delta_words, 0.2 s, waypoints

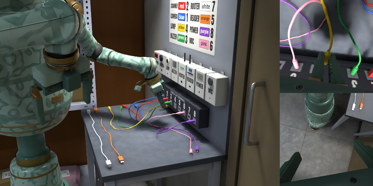R -176 229 628, -12 93 34, 72 -16 68, 110. L 103 469 1309, 36 93 7, -17 -1 99, 10. Base. Camera 1394, 0 30 95, 100 2 0

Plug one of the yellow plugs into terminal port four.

R right 0 tipaway 0 L right 6 down 12 away 21 ccw 7 close 10 B500500500
